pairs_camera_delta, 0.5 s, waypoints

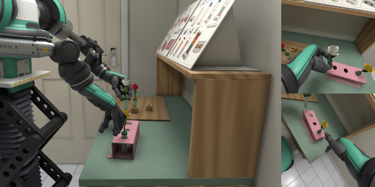R -119 98 572, -15 97 17, 86 4 52, 0, tips 64 96 80, 21 63 125, -2 93 117, -13 90 122, -32 88 110. L -62 16 853, 27 87 -41, -90 8 -42, 6, tips 15 -32 124, 15 -60 126, 6 -45 63, -10 -42 56, -22 -42 50. Base. Camera 1136, 1 -97 -24

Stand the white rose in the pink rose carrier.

R: position x=+0 y=+0 z=+0 rotation rx=+0.1 ry=+0.0 rz=+0.0 thumb thumb_x=+0 thumb_y=+0 thumb_z=+0 index index_x=+0 index_y=+0 index_z=+0 middle middle_x=-1 middle_y=-1 middle_z=+0 ring ring_x=+1 ring_y=+1 ring_z=+0 little little_x=-1 little_y=+3 little_z=-1 | L: position x=+13 y=+30 z=-92 rotation rx=+0.1 ry=+1.5 rz=+0.1 grip=-6 thumb thumb_x=+1 thumb_y=-16 thumb_z=-5 index index_x=+2 index_y=+15 index_z=-5 middle middle_x=+0 middle_y=+0 middle_z=+0 ring ring_x=+0 ring_y=+0 ring_z=+0 little little_x=+1 little_y=+0 little_z=+0 | base forward=+0 left=+0 turn_left=+0.0
